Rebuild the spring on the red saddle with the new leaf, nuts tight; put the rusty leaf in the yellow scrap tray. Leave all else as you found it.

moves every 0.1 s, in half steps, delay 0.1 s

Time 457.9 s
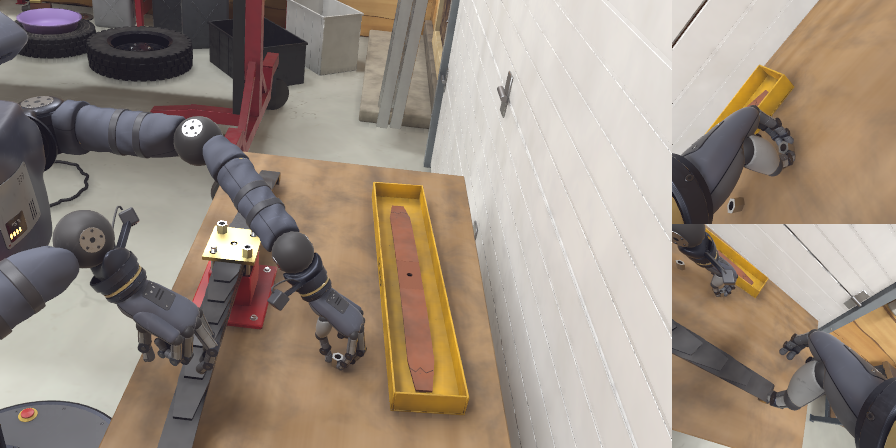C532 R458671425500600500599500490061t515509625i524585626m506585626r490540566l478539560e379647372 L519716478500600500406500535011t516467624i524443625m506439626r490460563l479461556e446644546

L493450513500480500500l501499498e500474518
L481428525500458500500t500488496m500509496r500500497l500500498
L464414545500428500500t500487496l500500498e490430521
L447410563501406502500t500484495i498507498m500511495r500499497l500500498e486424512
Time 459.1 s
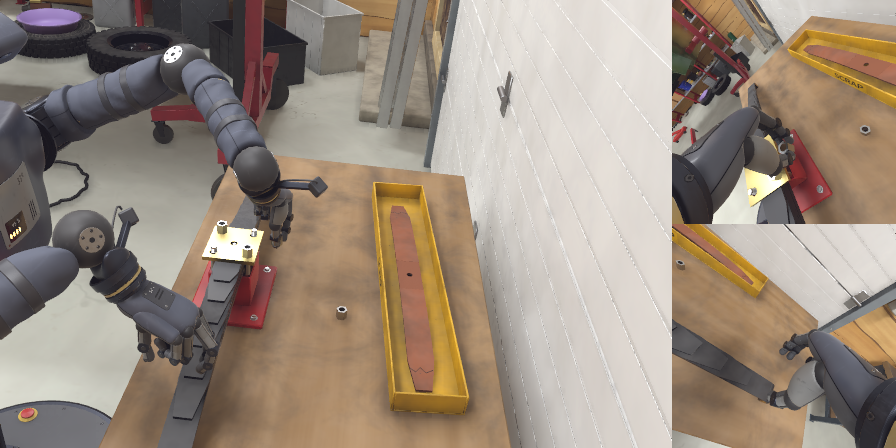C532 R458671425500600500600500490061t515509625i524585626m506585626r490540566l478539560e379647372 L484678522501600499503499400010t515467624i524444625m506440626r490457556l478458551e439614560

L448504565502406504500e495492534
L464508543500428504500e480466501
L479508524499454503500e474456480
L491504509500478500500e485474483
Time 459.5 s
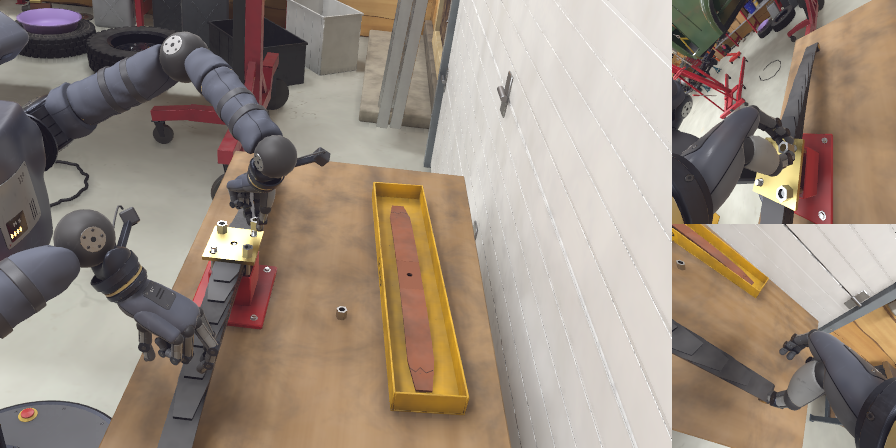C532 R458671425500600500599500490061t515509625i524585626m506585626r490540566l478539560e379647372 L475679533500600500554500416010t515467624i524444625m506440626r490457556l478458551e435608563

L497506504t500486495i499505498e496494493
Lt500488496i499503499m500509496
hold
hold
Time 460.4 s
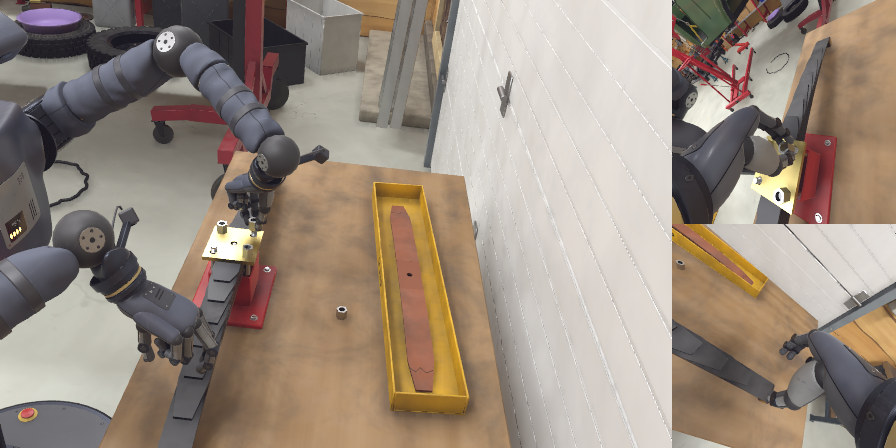C532 R458671425500600500599500490061t515509625i524585626m506585626r490540566l478539560e379647372 L475680533500600500556500417011t515467624i524443625m506440626r490457556l478458551e435607562

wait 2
L500500500
L499502503
L500504504
L499506503
L498508501
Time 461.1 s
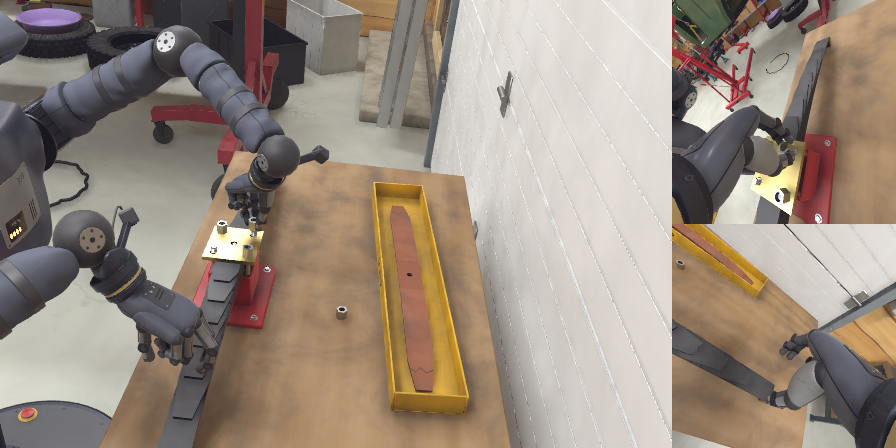C532 R458671425500600500599500490061t515509625i524585626m506585626r490540566l478539560e379647372 L475680533500600500556500417011t515467624i524443625m506440626r490457556l478458551e435607562

L500510500
L500512500
L500510500e500500496
L498508501e499498494
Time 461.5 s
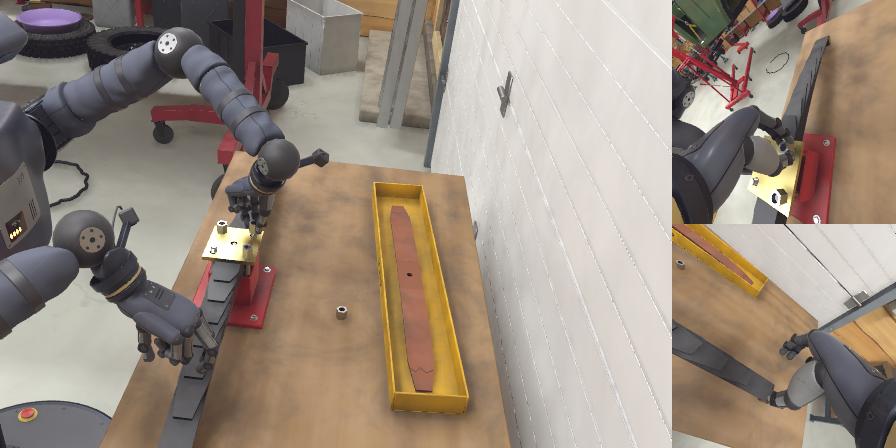C532 R458671425500600500599500490061t515509625i524585626m506585626r490540566l478539560e379647372 L475683533500600500556500417011t515467624i524443625m506440626r490457556l478458551e436608562

hold
Lt499486496i499504499m500510496
Lt499484495i499505498m499511495
Lt500482494i498506498
hold
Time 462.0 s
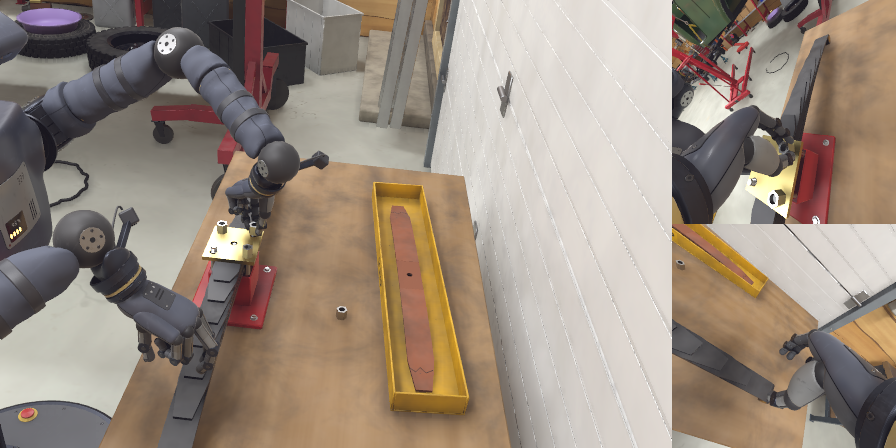C532 R458671425500600500599500490061t515509625i524585626m506585626r490540566l478539560e379647372 L475683533500600500556500417011t515468624i524444625m506440625r490457556l478458551e435608562

L499500498500510500500m500511495
L499500498500524500500
L497502499500544500500e500500518
L499502498500562500500
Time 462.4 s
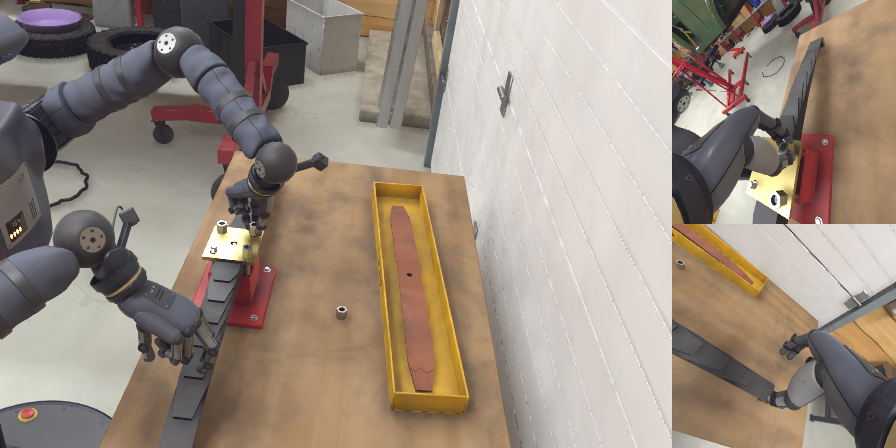C532 R458671425500600500599500490061t515509625i524585626m506585626r490540566l478539560e379647372 L475683533500600500546500411011t516467624i523443625m506440625r490457556l478458551e435607563

L499502498498586501500
L499502498500604500500e490490555
L499502498500612500500
L499502498500614500500
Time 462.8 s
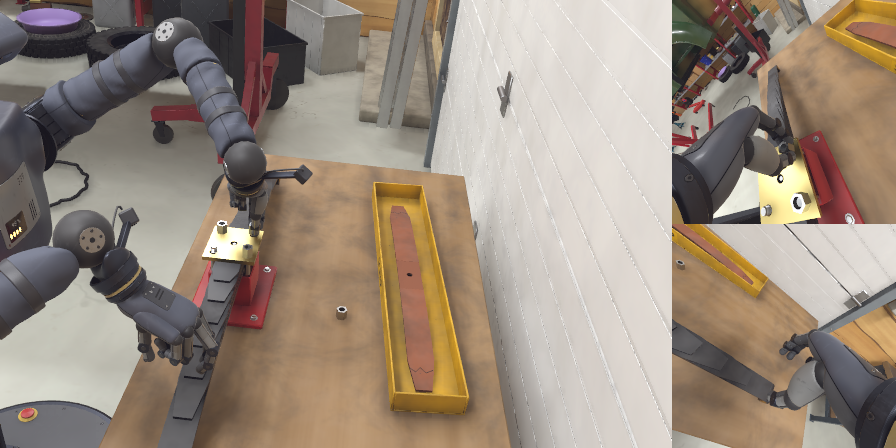C532 R458671425500600500599500490061t515509625i524585626m506585626r490540566l478539560e379647372 L475683533500600500483500401010t516467624i523443625m506440625r490457556l478458551e433605573

L499500498500614500500t498482494i499506498e473488579
L499500498500614500500
L497502499500614500500e468508601
L497502499500614500500
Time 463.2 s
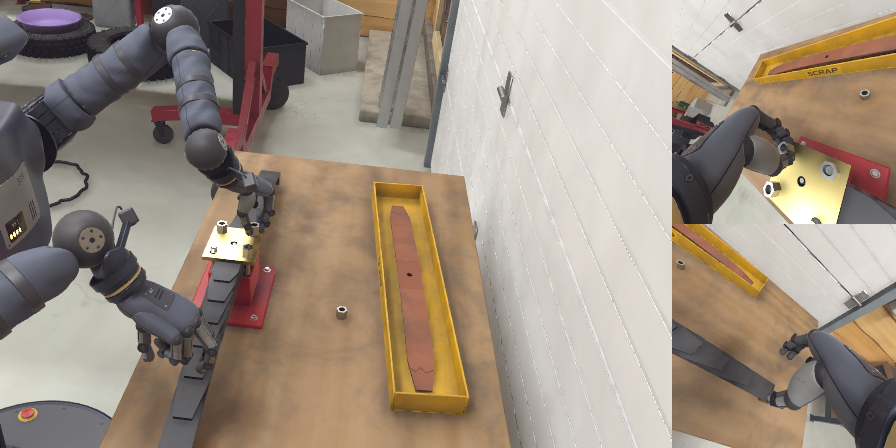C532 R458671425500600500600500490061t515509625i524585626m506585626r490540566l478539560e379647372 L475683532499600500416500446010t515467624i523444625m506440625r490457556l478458551e427605592

L498502501500614500500e463536608
L498502501498612501500
L498502501497600499500e468546583
L498502501497588499500
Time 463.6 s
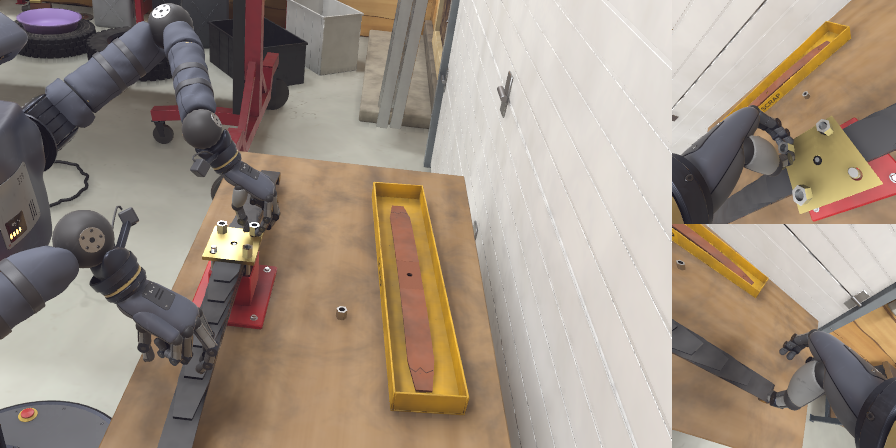C532 R458671425500600500599500490061t515509625i524585626m506585626r490540566l478539560e379647372 L475683532499600501403499525010t515467624i523444625m506440625r490457556l478458551e420613612

L498500501500580500500
L500500500500578500500e502570539
L500500500500580500500t499483494i499505498e513590534
L501502502499582498500t499486495i500502499m499509496e522596520
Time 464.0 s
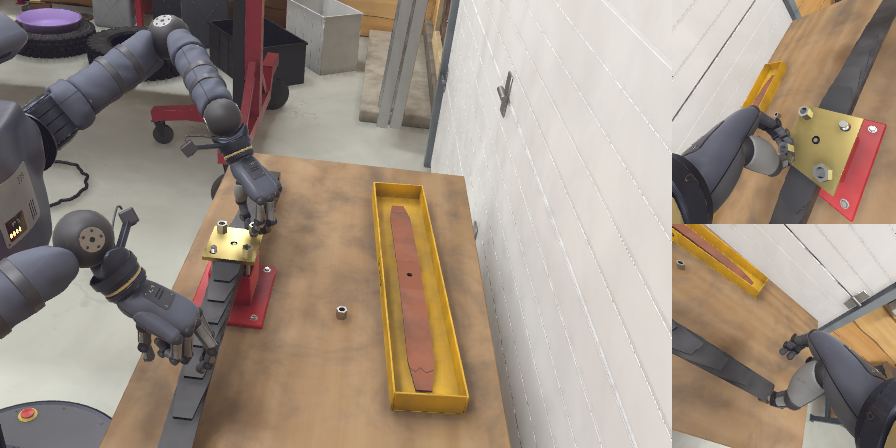C532 R458671425500600500599500490061t515509625i524585626m506585626r490540566l478539560e379647372 L474683532500600500433500574010t514468624i523444625m507440625r490457556l478458551e420626620

L501502502500586500500t500484495i500503499m499510496e531588500
L501502502500590500500t500482494m499511495
L501502502500598500500i499505499
L501502502500608500500t499482494i499505498
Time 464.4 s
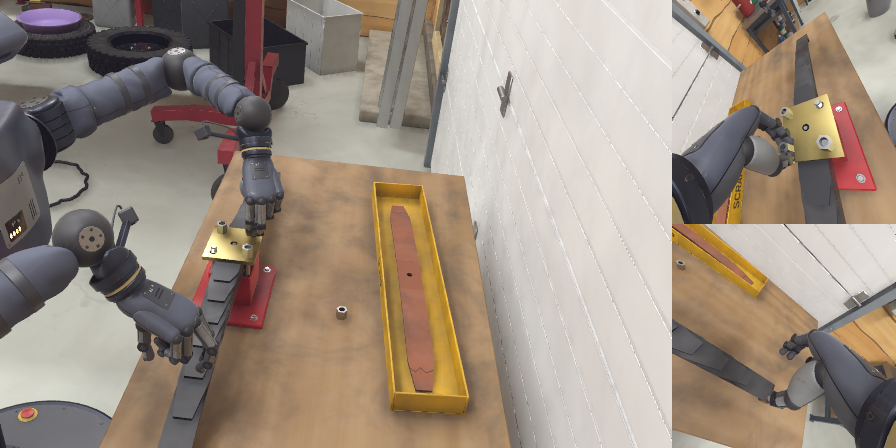C532 R458670425500600500599500490061t515509625i524585626m506585626r490540566l478539560e379647372 L474683533500600500490500600010t515467624i524444625m506440625r490457556l478458551e427640617

L503502501500614500500e560518425
L503502501500614500500
L502502499502614499500
L502502499503614501500e550496399
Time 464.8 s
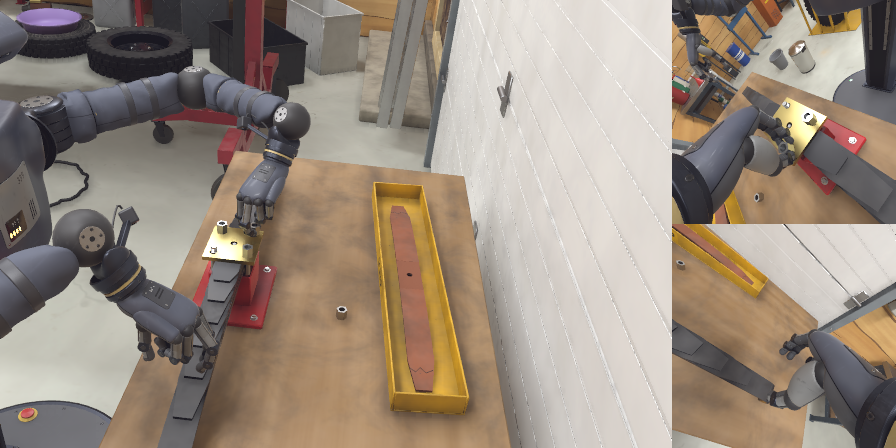C532 R458670425500600500600500490061t515509625i524585626m506585626r490540566l478539560e379647372 L474683534500600498565501576010t515467624i524444625m506440625r490457556l478458551e438644601

L502502499504608500500
L501500497504600498500e526472418
L500502496504596498500e514436421
L501500497504596498500e501410423
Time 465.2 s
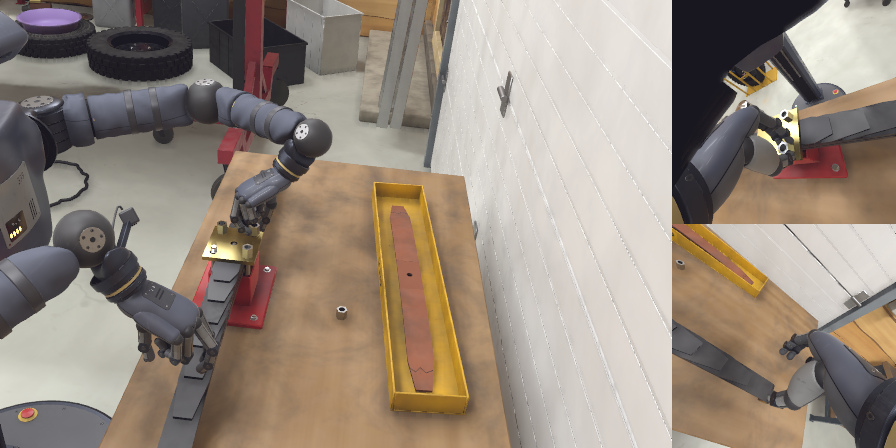C532 R458671425500600500599500490061t515509625i524585626m506585626r490540566l478539560e379647372 L475684534500600498599500510010t516467624i524444625m506440625r490457556l478458551e444637584

L501500497504596498500e492412428
L501500497503582501500e490436445
L499500498503562501500e493460463
L499500498502536499500
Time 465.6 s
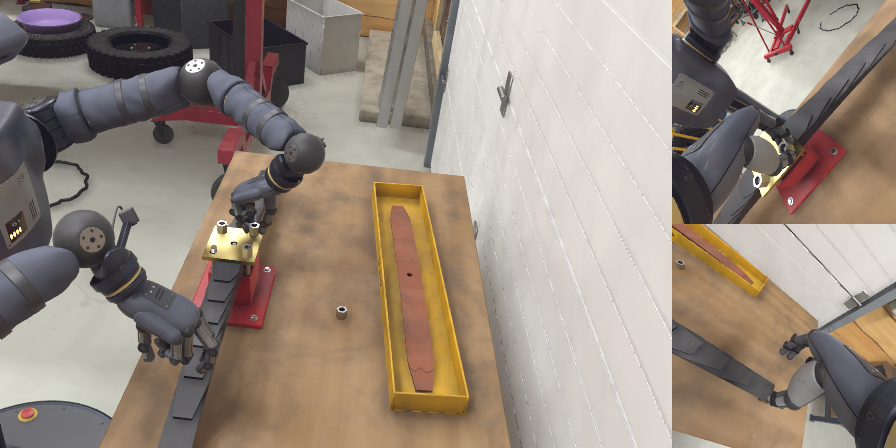C532 R458670425500600500599500490061t515509625i524585626m506585626r490540566l478539560e379647372 L475684534499600499587500450010t516467624i524444625m506440625r490457556l478458551e443624573

L499500498504514498500t497482493
hold
hold
L498500496502496499500t498491498i499503500m500506498
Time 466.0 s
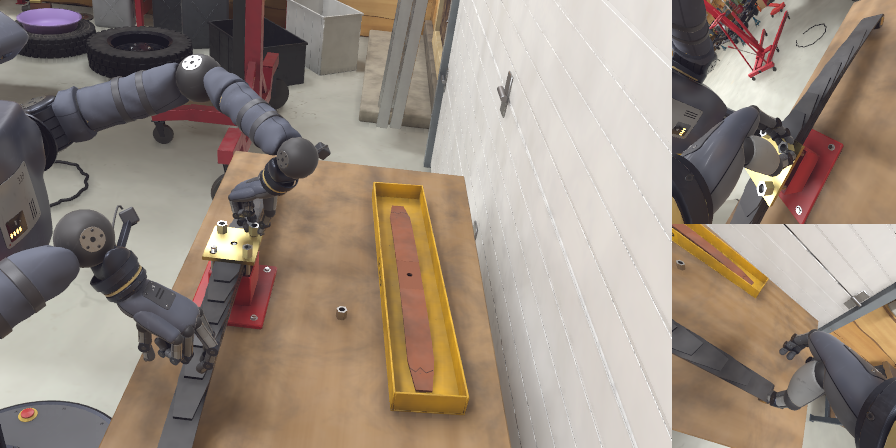C532 R458671425500600500599500490061t515509625i524585626m506585626r490540566l478539560e379647372 L475684534499600499581500442010t516467624i524444625m506440625r490457556l478458551e443623572

L497500495502490499500t500500501i500501500m500501500
L497500495502482499500t500502500i500499500m500499500
L500502496502474499500t500503499i500497499m500498499
L501500497504456498500t500503499i500497499m500496499e499502507
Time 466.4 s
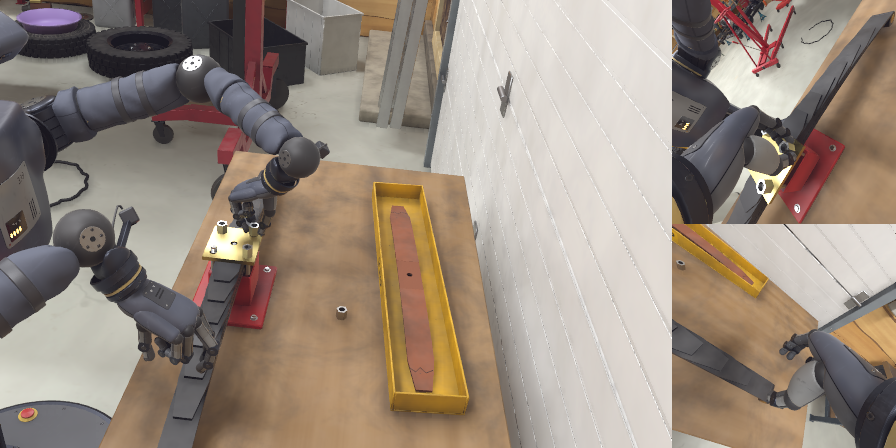C532 R458670425500600500599500490061t515509625i524585626m506585626r490540566l478539560e379647372 L475684533499600499586500450014t516469625i525441626m506439625r490457556l478458551e443625573

L500498500502436499500t499505500i500493500m500494500r500501502l500501501
L501498502502416499500t499504500i499493500r501504504l501503503e495504538
L501498502500398500500i499493500r500501505l500501504
L499498503500390500500i499497500r500501503l501501503e483512585
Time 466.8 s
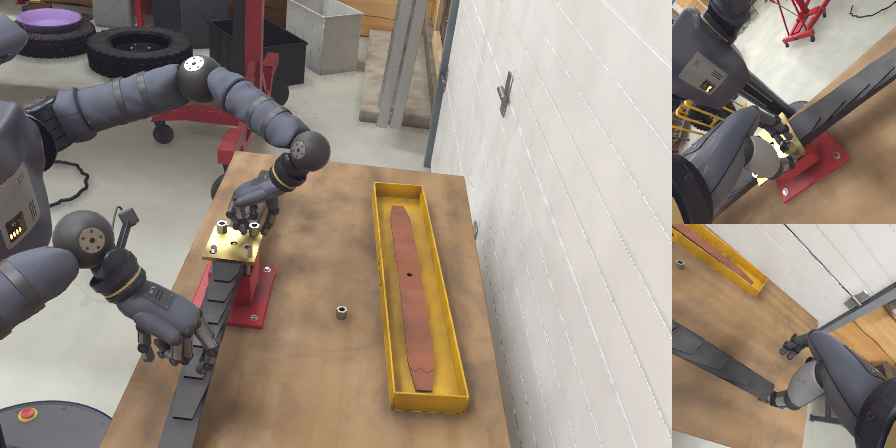C532 R458671425500600500599500490061t515509625i524585626m506585626r490540566l478539560e379647372 L475684533500600500600500509027t515474624i524432625m506433625r490460559l478460553e442626580

L497500504500388500500i499500500r500499505l501501506e476528604
L497500504500388500500i500501500
L499500503500388500500t500500501i500501500
L498496501499388498500r500500502
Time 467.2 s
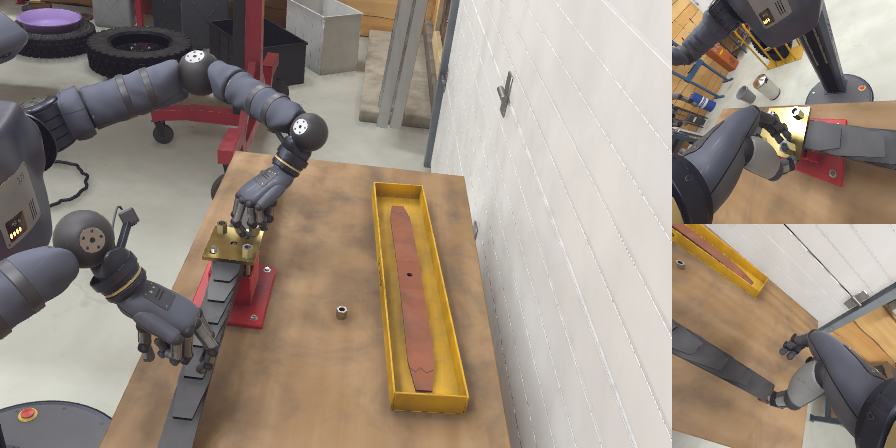C532 R458671425500600500599500490061t515509625i524585626m506585626r490540566l478539560e379647372 L475684533500600500569500572027t515474624i524432625m506432625r490459564l479461559e435629601

L498498501499388498500
L498498501499390498500r500501501e437466566
L498500501499394498500r500501501
L497500499499404498500e446432518
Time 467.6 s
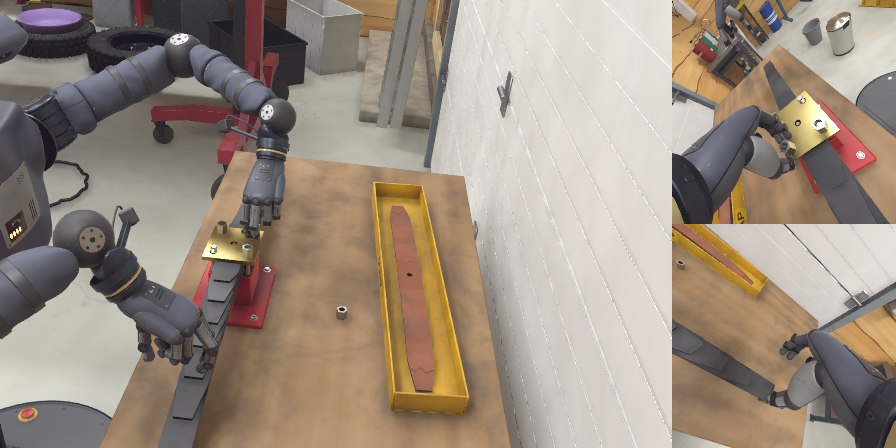C532 R458671425500600500600500490061t515509625i524585626m506585626r490540566l478539560e379647372 L475684533500600500486500599027t515474625i524432625m506432625r490460566l479461559e422622615

L496500497500414500500
L499498498500420500500
L499498498500430500500
L498498501500440500500e478432453
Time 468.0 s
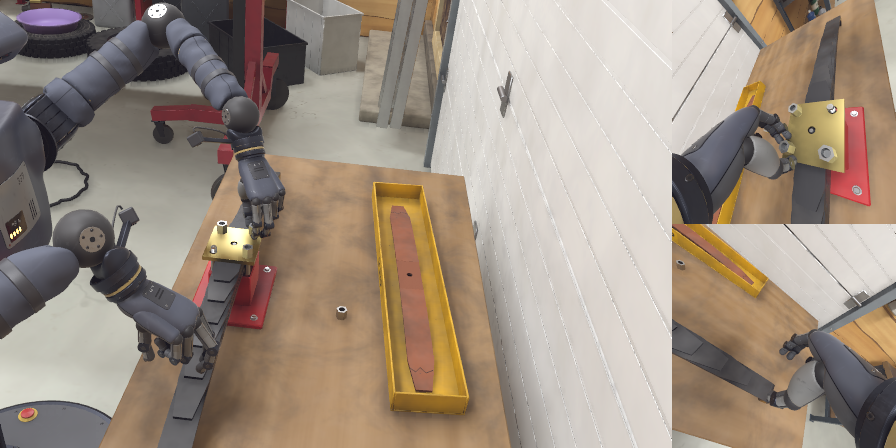C532 R458671425500600500599500490061t515509625i524585626m506585626r490540566l478539560e379647372 L475684533500600500438500578027t515474625i524432625m506432625r490460566l479461559e414603609

L498500501500444500500e491464469
L500500500500444500500e498476474
L502500499500436500500e507486474
L501500497500428500500e520504478
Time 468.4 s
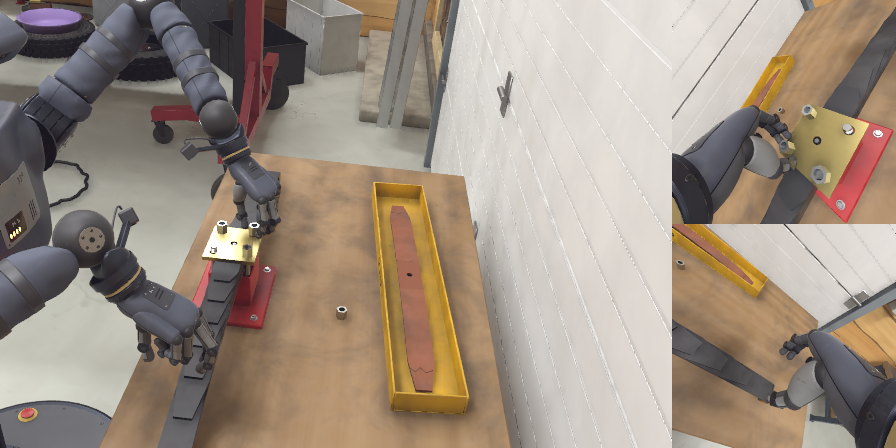C532 R458671425500600500599500490061t515509625i524585626m506585626r490540566l478539560e379647372 L474684533500600500409499541027t515474625i524432625m506432625r490460566l479461559e413598603

L501500497500422500500e535518480
L502498499500410500500e550528470
L502500499500396500500e563536452
L502500499500388500500
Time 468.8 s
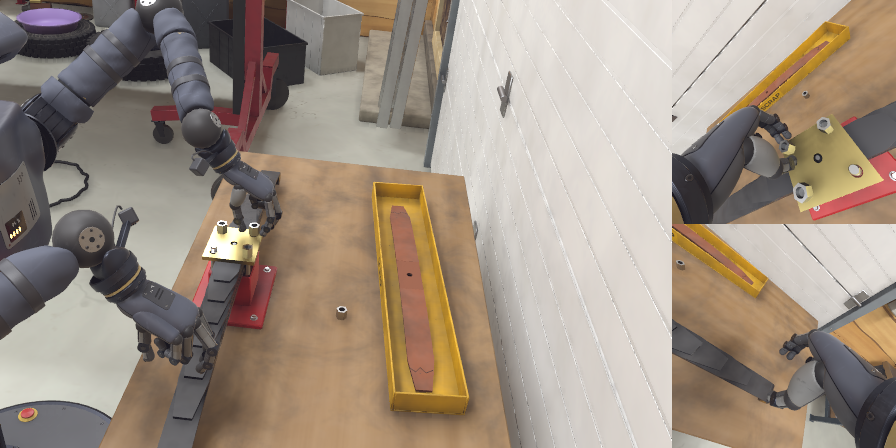C532 R458670425500600500600500490061t515509625i524585626m506585626r490540566l478539560e379647372 L475683533500600500401500487027t515474625i524432625m506432625r490460566l479461559e423603597

L499502498500386500500
L499500498502386499500
L499500498501388502500
L500500500501388502500e526514419
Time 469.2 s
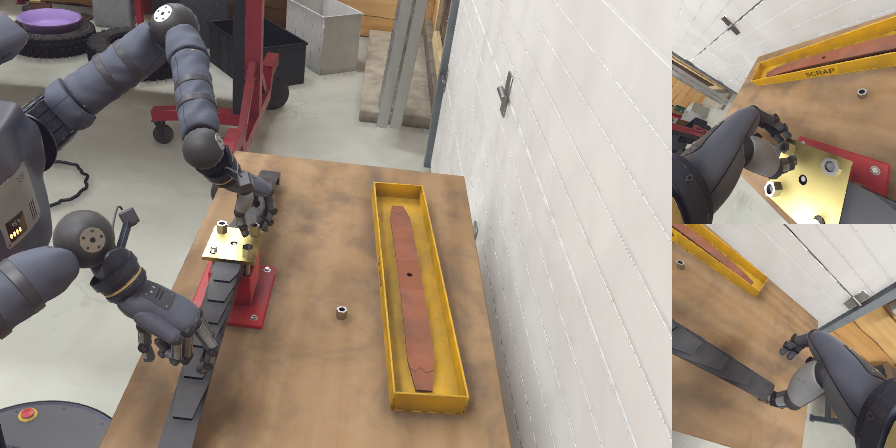C532 R458671425500600500599500490061t515509625i524585626m506585626r490540566l478539560e379647372 L475683533501600500442500419027t515474625i524432625m506432625r490460566l479461559e431604578

L501500502500388500500
L502500499500388500500
L502500499500392500500e523530461
L501502502500412500500e513516469
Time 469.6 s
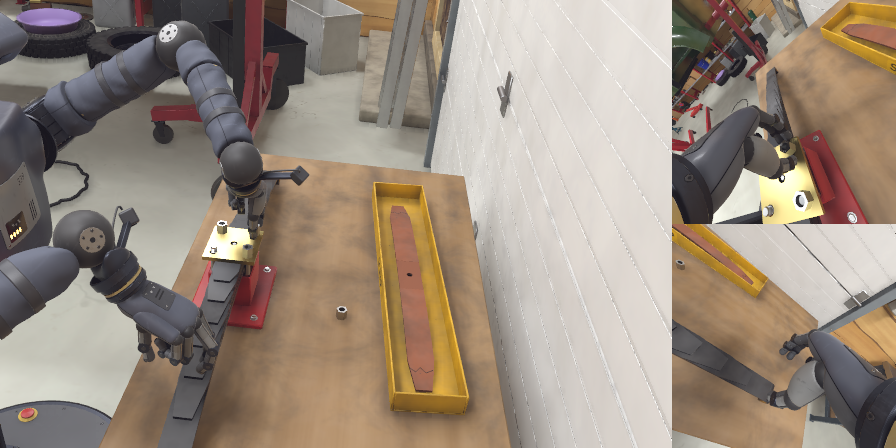C532 R458671425500600500599500490061t515509625i524585626m506585626r490540566l478539560e379647372 L475683533500600500520500402027t515474625i524432625m506432625r490460566l479461559e436610566

L501500502500438500500e494490462
L498500501500466500500e488482468
hold
hold
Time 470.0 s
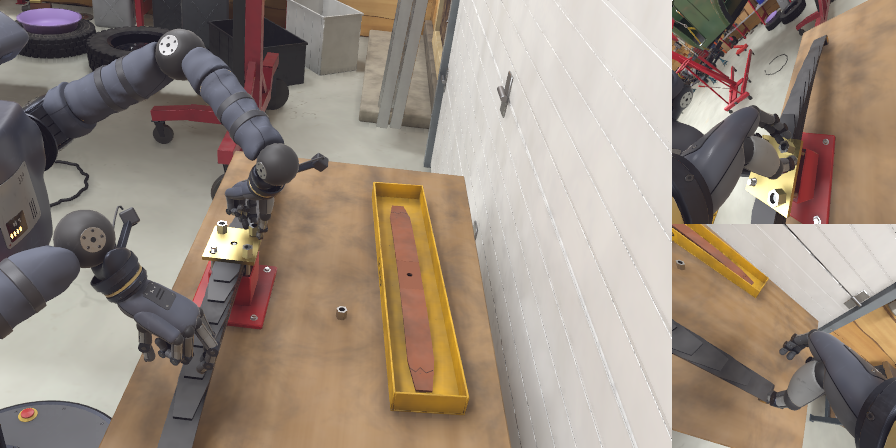C532 R458671425500600500599500490061t515509625i524585626m506585626r490540566l478539560e379647372 L475683533500600501557500418027t515474625i524432625m506432625r490460566l479461559e435608561

hold
hold
hold
L499498498500504500500t500494500i500504500m501505500
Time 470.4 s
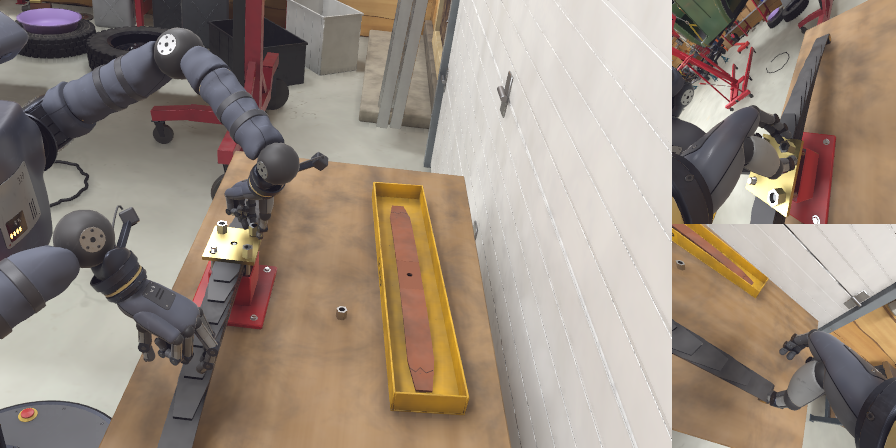C532 R458671425500600500599500490061t515509625i524585626m506585626r490540566l478539560e379647372 L475683533500600500556500417027t515474625i524432625m506432625r490460566l479461559e435608561

L500500500500510500500e502504508
L500500500500512500500t500494500i500504500m500505500e504506512
L501500502498512501500t500494500i500504500m500505500
L501500502500510500500t500494500i500504500m500505500
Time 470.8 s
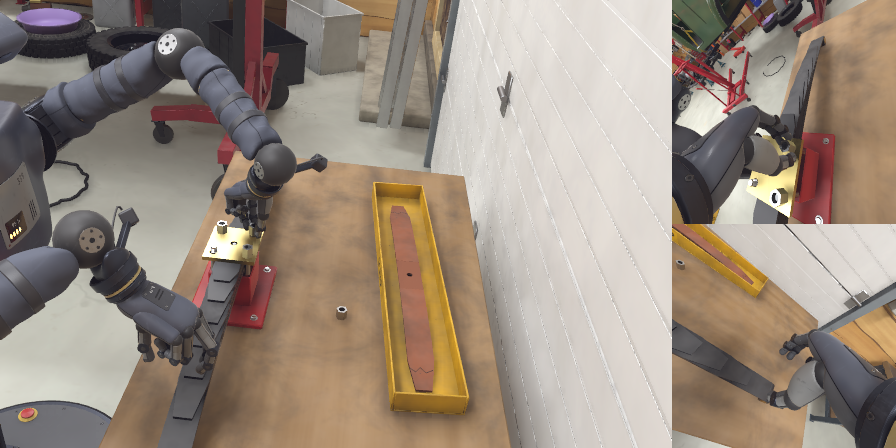C532 R458671425500600500599500490061t515509625i524585626m506585626r490540566l478539560e379647372 L475683533500600500551500414016t515468625i524436625m506438625r490460566l479461559e436608563

L500500500500512500500t500499499i500505500m500501500
L500500500500524500500t501491497i499502499m500503498r500500499
L500500500500540500500t501484494i499506497m499506496r500500497l500499498
L500500500500570500500l501500497
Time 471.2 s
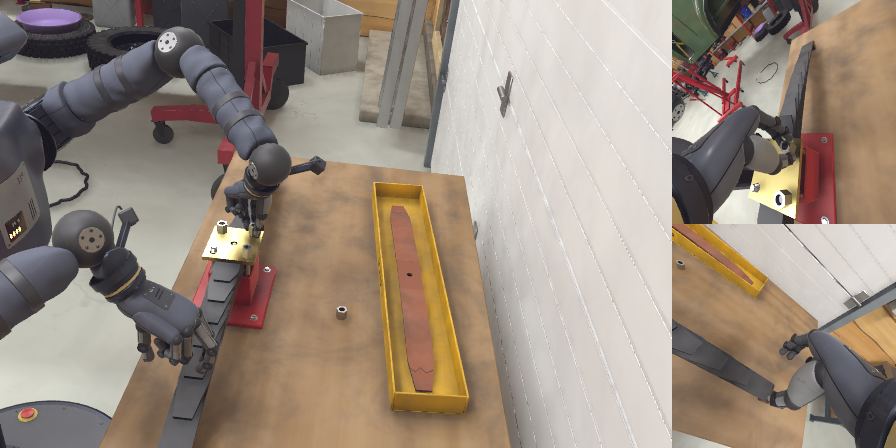C532 R458671425500600500599500490061t515509625i524585626m506585626r490540566l478539560e379647372 L475683533500600500538500407014t515467625i524438626m506439625r490460566l479461559e435607563

L498500501500598500500m500506498r500500497l501500497e490488550
L499498503500612500500i499507498r500500497l501500497
L501498502499614498500t502484495i498508498m500507498r500500497
L501498502499614498500t502482494i498509498m500507497r500500497l500500498
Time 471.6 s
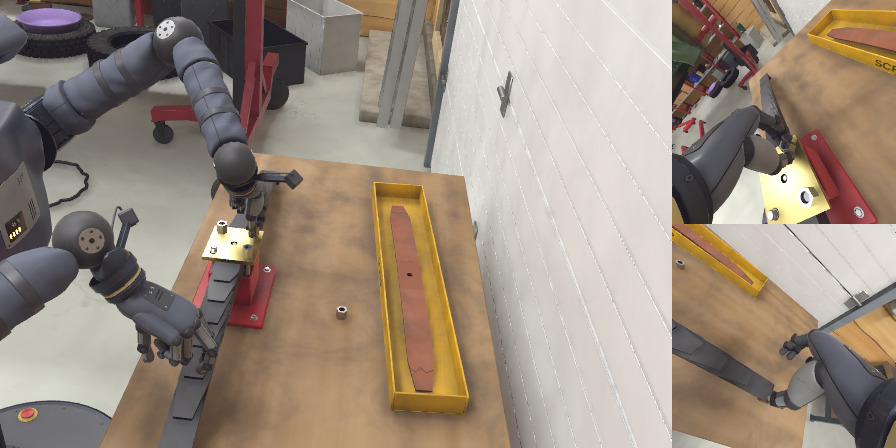C532 R458671425500600500600500490061t515509625i524585626m506585626r490540566l478539560e379647372 L474684533499600500468500405012t515466624i524438625m506440625r490460561l479461555e432604576

L501500502500614500500t503480493i498509497m500508496r500500497l500500498e469494590
L503500501500614500500i499510497l500499498
L502500499500614500500r499499498l500499498e467520607
L502500499500614500500t502480493e470552618
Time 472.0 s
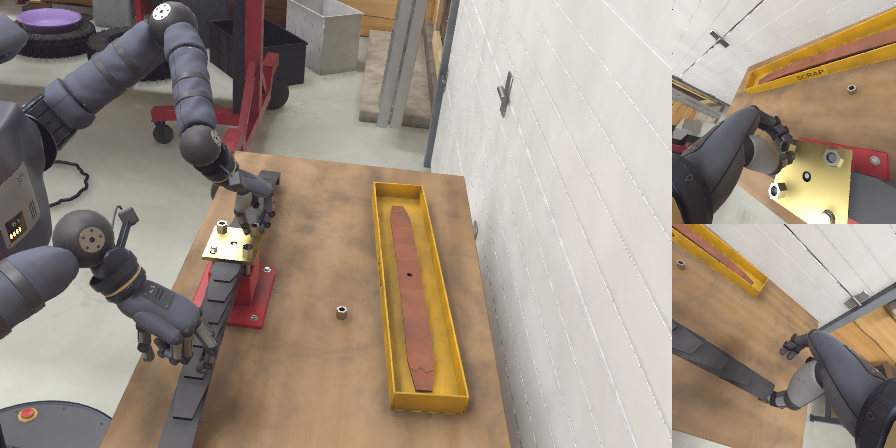C532 R458670425500600500600500490061t515509625i524585626m506585626r490540566l478539560e379647372 L474684533500600500408500460012t515466624i524438625m506440625r491460558l479460553e425605596

L502500499500612500500
L502500499499602498500t502483494i498508497m499507497r500499499l500499499
L499500498499592498500t503481493
L499498498500584500500t503480493i498509497m499508497r500499499l500499499
